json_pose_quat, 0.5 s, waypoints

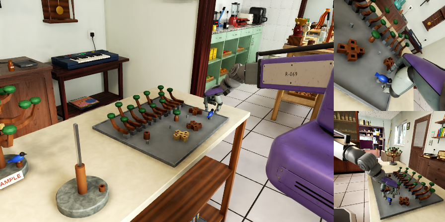R 650 -192 59, 5 -15 -99, 95 31 0, 13, tips 15 25 122, 16 70 123, 6 37 87, -9 32 78, -18 32 70. Base. Camera -75 624 531, 72 -55 -42, -59 -81 5
{"arm": {"position": [0.650, -0.192, 0.059], "rotation": [0.063, 0.585, 0.807, -0.048], "gripper": 0.013, "thumb": [0.015, 0.025, 0.122], "index": [0.016, 0.070, 0.123], "middle": [0.006, 0.037, 0.087], "ring": [-0.009, 0.032, 0.078], "little": [-0.018, 0.032, 0.070]}, "base": [0.000, 0.000, 0.000]}

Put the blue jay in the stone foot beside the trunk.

{"arm": {"position": [0.650, -0.193, 0.045], "rotation": [0.063, 0.585, 0.807, -0.050], "gripper": 0.011, "thumb": [0.015, 0.029, 0.122], "index": [0.015, 0.069, 0.123], "middle": [0.006, 0.036, 0.088], "ring": [-0.009, 0.031, 0.077], "little": [-0.018, 0.032, 0.071]}}
